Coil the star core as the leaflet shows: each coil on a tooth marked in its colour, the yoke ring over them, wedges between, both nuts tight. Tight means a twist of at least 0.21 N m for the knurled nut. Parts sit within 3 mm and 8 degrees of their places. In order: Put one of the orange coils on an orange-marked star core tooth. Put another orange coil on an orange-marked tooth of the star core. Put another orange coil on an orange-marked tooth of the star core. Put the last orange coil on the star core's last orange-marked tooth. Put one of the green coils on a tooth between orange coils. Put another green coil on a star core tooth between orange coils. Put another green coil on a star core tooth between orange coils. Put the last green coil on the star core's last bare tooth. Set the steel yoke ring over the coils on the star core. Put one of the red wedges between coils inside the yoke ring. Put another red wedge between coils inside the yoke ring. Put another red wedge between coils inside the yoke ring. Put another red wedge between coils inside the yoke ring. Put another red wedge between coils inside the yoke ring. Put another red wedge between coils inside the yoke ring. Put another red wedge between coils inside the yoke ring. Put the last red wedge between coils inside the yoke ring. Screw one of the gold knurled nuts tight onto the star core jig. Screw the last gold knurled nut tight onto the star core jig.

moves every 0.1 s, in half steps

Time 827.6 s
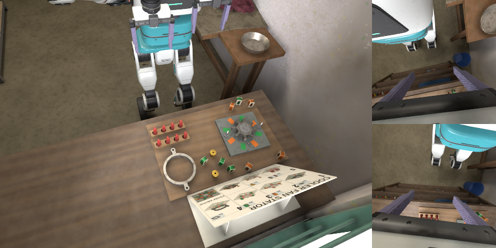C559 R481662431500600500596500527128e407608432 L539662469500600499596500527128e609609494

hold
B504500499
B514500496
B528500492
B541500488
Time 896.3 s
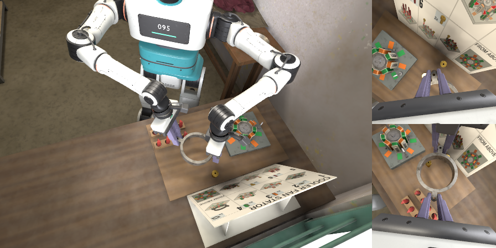C559 R510703346532594486459501409020e426634396 L548703329514599493459500409020e596633383

R514498500499470502500 L532498545500466500500
R516498499499470502500 L532498545500468500500
R514496498500472500500 L529496542500470500500
R507498500500484500500 L516498526501482498500
R500498500500496500500 L506498509501494498500
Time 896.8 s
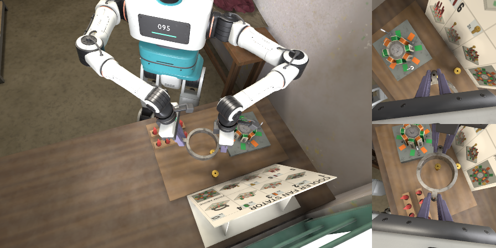C559 R514703346534594496488501401020e432637395 L555703340515599498487500401020e604633388

hold
hold
B500500501
B500500509
B500500523
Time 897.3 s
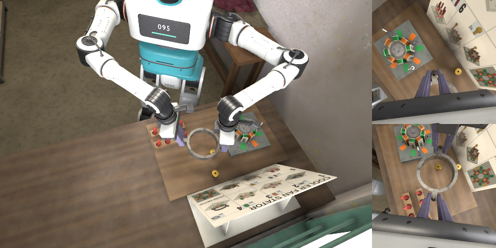C559 R515703346534594497488501401020e433637394 L556703341515599498488500401020e605633389

L504498501 B500500539
R500496500 B500500552
R500496500499500502500 L506496502 B500500561
B500500567
R497496500 B500500568
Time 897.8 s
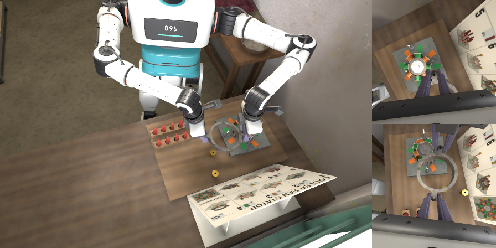C559 R538703351534594503507501400020e450637383 L579703353515599501506500400020e620633413

L502498501500500500500 B500500565
B500500558
B500500547
B500500533
L500496497 B500500516
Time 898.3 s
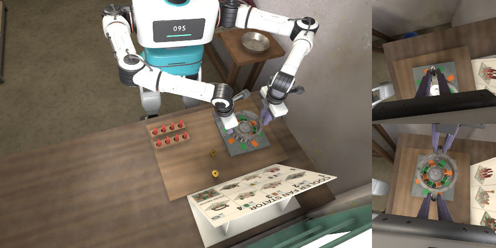C559 R564703363532594510529501404020e469637375 L604704375514599504528500404020e629633438

R492496497 L498496496
hold
hold
hold
R499498502 L500498500500500500500
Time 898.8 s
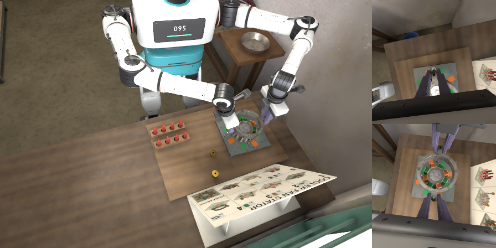C559 R564703363533594511529501404020e469637375 L604703375514599504529500404020e629633438

R502506504500502500500 L503506502
R504514505 L505514503500502500500
R502516504 L503518502
R499516502 L500518503
R499516502 L499516502
